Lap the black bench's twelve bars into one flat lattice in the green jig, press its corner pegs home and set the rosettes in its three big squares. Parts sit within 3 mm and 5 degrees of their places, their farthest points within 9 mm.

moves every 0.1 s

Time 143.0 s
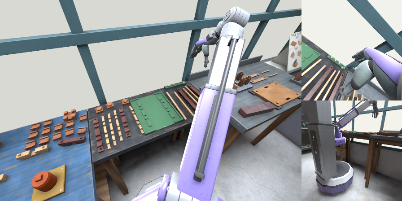C543 R564573408500600500461500592093t515490622i521603619m504605623r487605619l472601598e571538366

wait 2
Re500500500
Re500500500
Re500499500
R500500499e500498498
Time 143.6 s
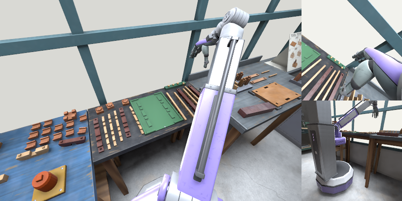C543 R564573409500600500461500592093t515490622i521603619m504605623r487605619l472601598e571538366

Re499498498
Re499499499
Re500498498
Re500498499
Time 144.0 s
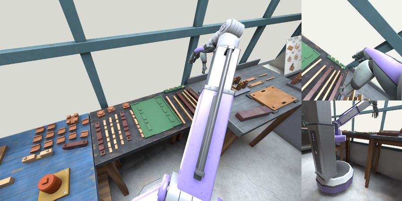C543 R563582408500600500459500591093t515490622i521603619m504605623r487605619l472601598e570546365

Re499498499
Re500497498
Re500498499
Re500497498
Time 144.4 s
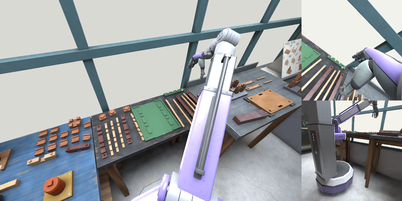C543 R562593409500600500460500592093t515490622i521603619m504605623r487605619l472601598e568556365

Re500498499
Re498496498
Re499497498
R500499500e499498500
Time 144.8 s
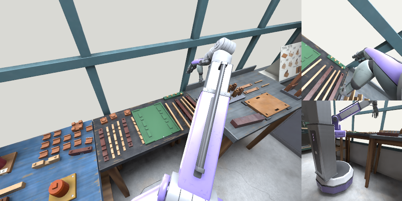C542 R561596409500600500459500591093t515490622i521603619m504605623r487605619l472601598e567558365

hold
Re499498500
hold
hold
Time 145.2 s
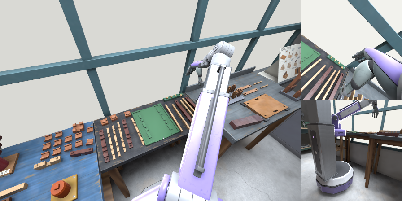C543 R563605410500600500460500591093t515490622i521603619m504605623r487605619l472601598e569566366

hold
hold
hold
B496502500
B486506500
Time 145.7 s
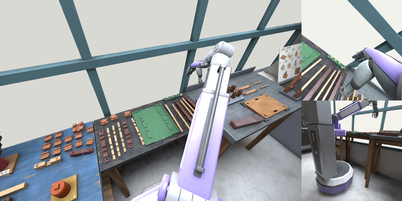C543 R563605410500600500460500591093t515490622i521603619m504605623r487605619l472601598e569566365

B475512500
R500497496 B465517500
B456521500
B449523500
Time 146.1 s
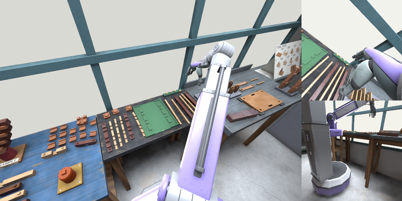C543 R563603409500600500460500591093t515490622i521603619m504605623r487605619l472601598e570565361

B444526501
B442527501
B443527500
B445526500
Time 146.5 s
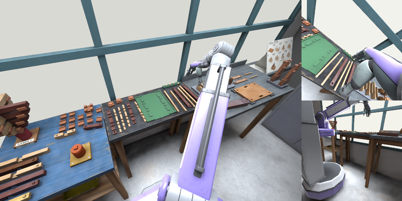C543 R566601407500600500459500591093t515490622i521603619m504605623r487605619l472601598e573563363

B449524500
B455521500
B464517500
B474512500
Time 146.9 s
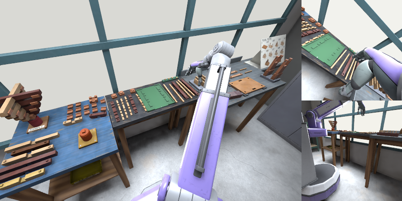C543 R562602408500600500459500591093t515490622i521603619m504605623r487605619l472601598e569564364

B485507500
hold
hold
hold
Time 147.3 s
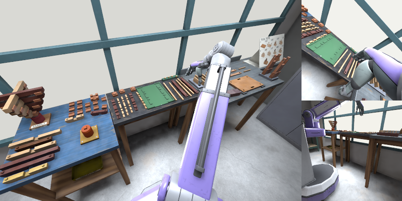C543 R562603408500600500460500591093t515490622i521603619m504605623r487605619l472601598e568565364

hold
hold
hold
Ri501500500r500496501
Rm501500500r500473503l501488505
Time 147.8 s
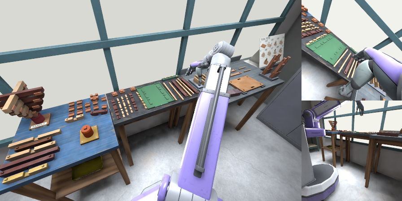C543 R562603408500600500460500591093t515490622i521603619m504605623r487605620l472601598e568565363

Ri502500500m502500500r501445490l504462505
Rr503438468l508441489
Rr504454457l509446470
Rr503479471l507468469
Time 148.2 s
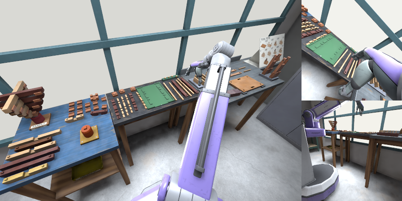C543 R562603408500600500460500591093t515490622i523603619m506605623r490538595l478544593e568565363

Rr501493484l504489483
Rr500499495l502498496
R497501500500502500500r500499496l501499498
R490505502500505500500l501499498
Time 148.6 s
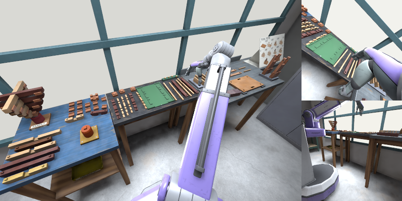C543 R562603408500600500461500592093t515490622i523603619m506605623r491532580l481533575e568565363

R479511504500511500500t500503500i500498501m500497500l501499496
R466519507500518500500t500506500i500495502m500494500
R455525509500523500500t500509500i500492503m500491500r500500499
R448528511501526500500t500511500i500490503m500489500
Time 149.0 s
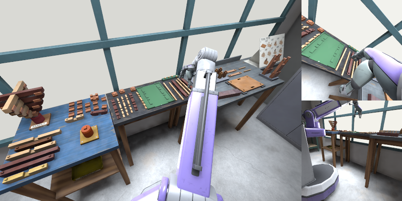C543 R552609410500600499478501598091t515494622i523600620m506601623r491531579l481532571e552572362

R446530512501529500500t500511500i500489502m500489500
R444531512501530500500t500511500i500489501m500489500
R444531512500529500500t500510500i500489501m501489500
R443532512500530500500t500508500i500490500m501489500
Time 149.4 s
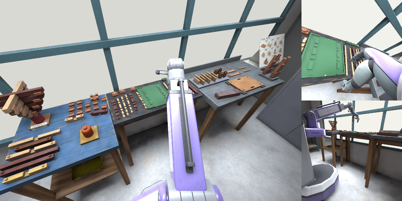C543 R527624415500600499523501597062t515509622i523585623m506586623r491531578l481532571e525583364

R445531512500530500500t500506500i500489500m500489500
R444531512501530500500t500505500i500489500m500488500
R444530512501529500500t500506500i500489500m500488500
R445530512500529500500t500507500i500489500m500489500
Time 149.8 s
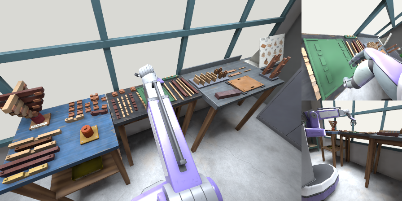C543 R504637420501600500561500579040t515516622i523572623m506571623r491531578l481532571e496593373

R447530512500529501500t500508500i500495500m500495500
R450530512500528501500t500508500i500495500m500496500
R456527510500524501500t500508500
R468522507500517500500t500505500
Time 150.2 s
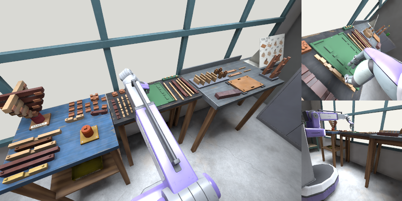C543 R485648425500600500585500553026t515524622i523565623m506565623r491531578l481532571e472602386

R482515503500510500500t500505500
R493507501t500504499i500498500m500498499
R499501500500501501500t500503500i500501500m500500499
Ri500501500m499500500
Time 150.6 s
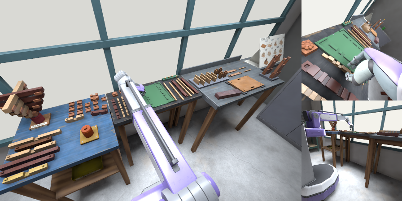C543 R478654426501600500591500542017t516530622i523563623m506563622r491531578l481532571e466606389

Rm500501500
hold
hold
hold
R502498499
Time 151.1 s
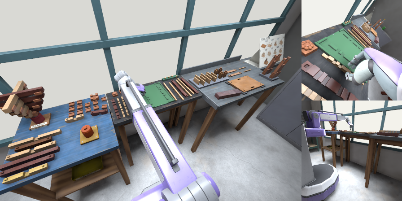C543 R478653426500600500591500542018t516531622i523564623m506564622r491531578l481532571e466606389

hold
hold
hold
R502503502
R503507504
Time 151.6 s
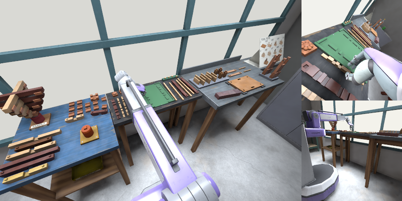C543 R478654427500600500591500542018t516531622i523564623m506564622r491531578l481532571e466606389

R504512504
R504515503
R502515501
R500511500
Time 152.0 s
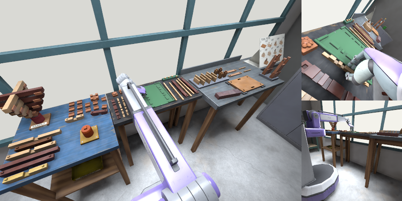C543 R479659428500600500591500542018t516531622i523564623m506564622r491531578l481532571e467611390

R499506499m500500501
Rt499505500i500497500m500498501
Rt499506499i500496499
Ri500495499m500497501
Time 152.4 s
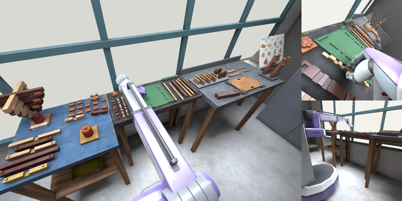C543 R479660428501600500591499542012t515535622i523561622m506563622r491531578l481532571e466612391

Rt500505500
Ri500499500m500497501
Rt500503500m500497501
Rt500499500m500496501
Ri500499500
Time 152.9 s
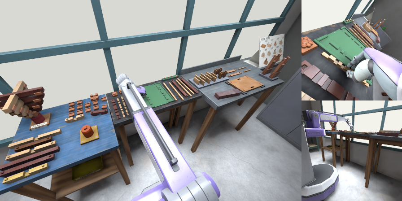C543 R479659428501600500591499542008t515538622i523560622m507562623r491531578l481532571e466611391

Ri500498500m500495500
Ri500497500m500494500
Ri500496499
Ri500496499m499494500
Ri500496499m499493499
Ri500497499m499492499
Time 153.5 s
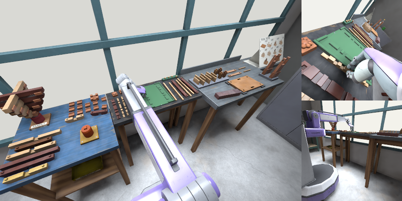C543 R479659428502600500591498542006t515537622i523555621m507561624r491531578l481532571e466611391

hold
Ri500499500m500492499
Rt501503499i500501500m500496498
Rt501508497i500499499m500495497r500499498l501500498
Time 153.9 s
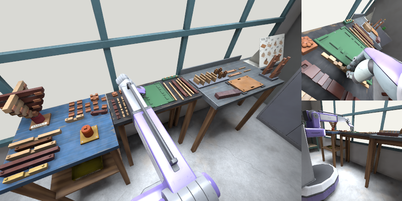C543 R479660428501600500591499542003t515536622i523552620m507557624r491531578l481532571e466612391

Rt501509497r500499496l502500497
Ri499498500r500499496l502499496
Rt501507498r500499496l502499496
Rm499494498r500499496l501499496
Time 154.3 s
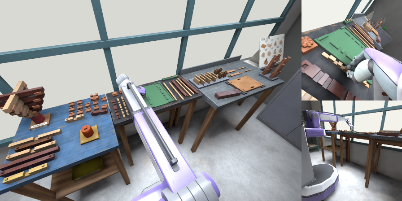C543 R479660428501600500591499542002t515538621i523553620m507558623r492530575l482531566e466612391

hold
R500504500t501505499m499496499
R499501499t500502500i500499500m500498500r500500501l500500501
R499497499t500501500m501500500l500500502
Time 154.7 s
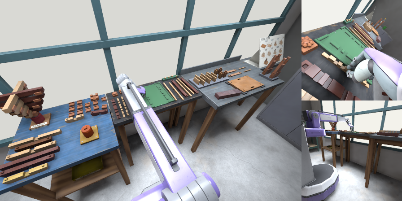C543 R479659428500600500591500542002t515538622i523552620m506558624r492530572l482530564e467611390

R497497498
R496498498m500499499
R495499497
R495499497i500501500
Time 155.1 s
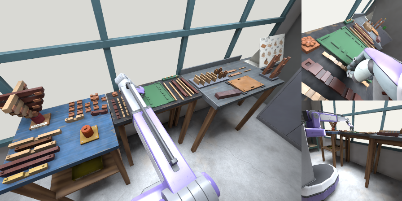C543 R477659427500600500591500542001t515539622i523551620m507558623r492530574l482530565e465611390

R495499497t500501500m500499500
R495499497t500500499i500503501m500501500
R498497498t500496500i500507502m500505500
R500494499t500493500i500511503m500507500r500501501l500501502
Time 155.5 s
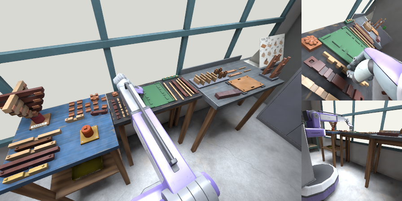C543 R475658426500600500591500542006t515537621i523556621m507560623r492530574l482530565e464610389

R501491500t500493501i501509502r500501503
R501490500i501506501l500501502
R501492500r500501503l500501502
R501494499m499500500l500501503
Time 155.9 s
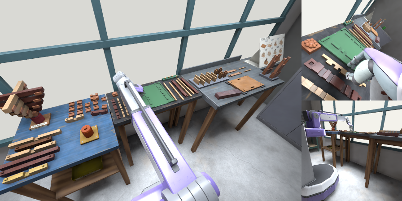C543 R475655426500600500591500542017t515532622i524563623m507564623r492531577l482531568e464607389

Rl500501503
hold
R501499500
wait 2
R501495499
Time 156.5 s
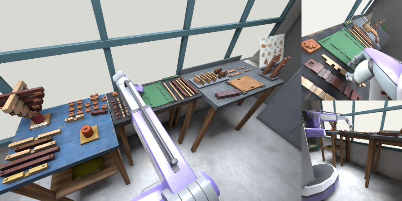C543 R475654426500600500591500542017t515531622i524563623m506564623r492532578l482532570e464607389

R501491499
R501489500
R501490500
hold
